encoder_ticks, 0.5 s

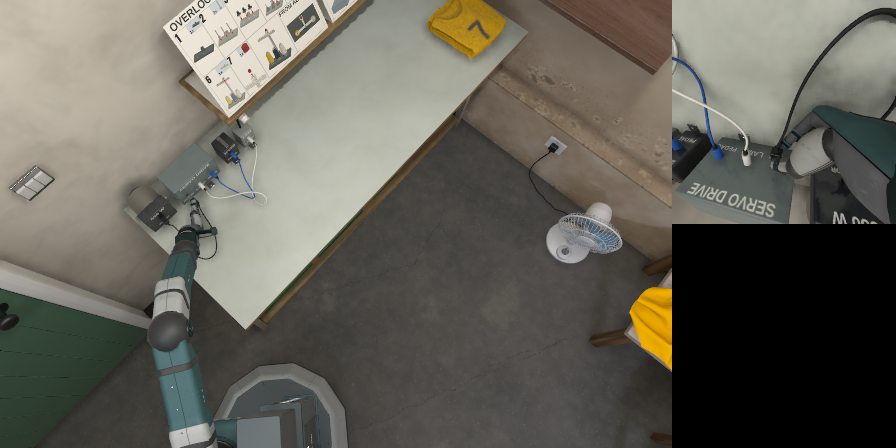R joints 81 63 75 -9 -172, 158 -776 45, 6 -100 -6, 11 6 -99, 2, tips 14 35 125, 16 59 126, 7 45 63. Torso joints 612. Base. Camera -287 -170 1583, -1 -31 -95, -100 8 -2
2973,2769,2904,1950,96,2,14,35,125,16,59,126,7,45,63,612,0,0,2048

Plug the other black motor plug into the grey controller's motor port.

2967,2788,2862,1974,96,0,15,43,122,17,50,122,7,45,64,612,0,0,2048
